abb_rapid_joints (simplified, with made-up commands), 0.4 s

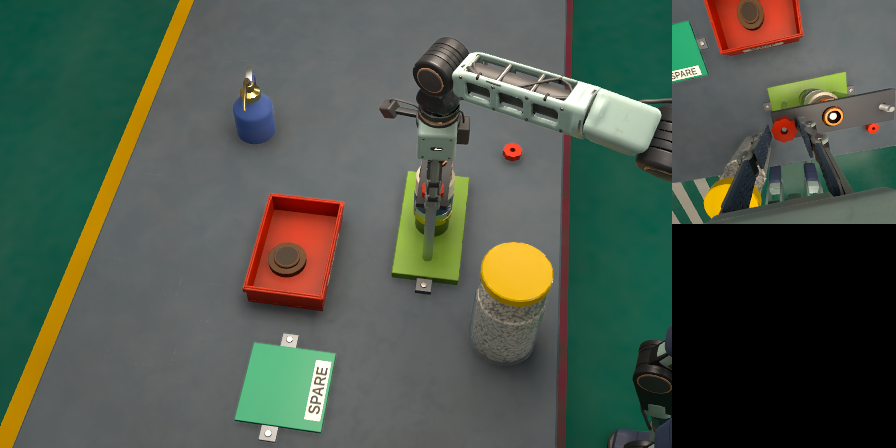R joints -31 45 -53 69 35 82 -29, 614 30 238, 0 0 -100, 20 -98 0, 47. Torso joints 438. Camera 444 967 1416, 21 -56 -80, -95 -30 -4
MoveAbsJ [-31.2,45.3,-52.9,68.8,34.9,81.9,-29.4], v10, fine, tool0;
g_MoveTo 46.8;
Set_torso [437.6];

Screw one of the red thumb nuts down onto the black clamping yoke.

MoveAbsJ [-26.8,41.9,-42.8,68.8,27.3,79.3,-76.1], v150, fine, tool0;
